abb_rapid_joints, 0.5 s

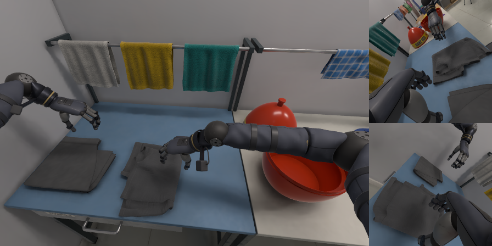R joints 77 32 -93 107 75 -40 2, 469 35 914, 4 12 -99, 27 95 13, 70, tips 15 4 125, 21 89 125, 4 89 125, -13 90 122, -28 92 108. L joints 73 53 -61 55 112 -90 -81, 587 396 983, 1 -4 -100, -16 99 -4, 69, tips 15 -5 124, 21 -89 125, 4 -89 125, -13 -89 121, -27 -91 109. Torso joints 699. Base. Head 0 42. Camera 134 0 1418, 74 0 -67, 0 -100 0
T_ROB_R: MoveAbsJ [77.0,32.4,-93.0,106.9,74.6,-39.5,2.3], vmax, fine, tool0;
T_ROB_R: g_MoveTo 70.2;
T_ROB_R: Set_thumb [14.9,4.2,124.5];
T_ROB_R: Set_index [21.5,89.4,125.3];
T_ROB_R: Set_middle [3.7,89.4,125.4];
T_ROB_R: Set_ring [-12.5,89.9,121.6];
T_ROB_R: Set_little [-27.9,92.3,108.1];
T_ROB_L: MoveAbsJ [72.7,53.1,-60.6,54.6,111.6,-90.3,-80.9], vmax, fine, tool0;
T_ROB_L: g_MoveTo 68.7;
T_ROB_L: Set_thumb [14.6,-4.9,124.1];
T_ROB_L: Set_index [21.0,-88.5,125.0];
T_ROB_L: Set_middle [3.8,-88.6,125.3];
T_ROB_L: Set_ring [-12.9,-89.1,121.5];
T_ROB_L: Set_little [-27.3,-90.6,108.7];
Set_torso [699.5];
Set_base [0.0,0.0,0.0];
Set_head [0.0,42.1];

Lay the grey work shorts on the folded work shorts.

T_ROB_R: MoveAbsJ [75.7,43.1,-95.1,115.7,79.2,-36.5,-7.1], vmax, fine, tool0;
T_ROB_R: g_MoveTo 79.6;
T_ROB_R: Set_thumb [15.1,-0.7,124.5];
T_ROB_R: Set_index [20.5,94.1,125.3];
T_ROB_R: Set_middle [3.7,93.5,125.4];
T_ROB_R: Set_ring [-12.5,94.3,121.6];
T_ROB_R: Set_little [-27.4,95.8,106.6];
T_ROB_L: MoveAbsJ [72.8,53.0,-60.7,54.5,111.6,-90.4,-81.0], vmax, fine, tool0;
T_ROB_L: g_MoveTo 69.1;
T_ROB_L: Set_thumb [14.7,-5.0,124.1];
T_ROB_L: Set_index [21.0,-88.8,125.0];
T_ROB_L: Set_middle [3.9,-88.8,125.3];
T_ROB_L: Set_ring [-12.9,-88.8,121.5];
T_ROB_L: Set_little [-27.5,-91.8,108.6];
Set_base [-0.1,0.0,0.0];
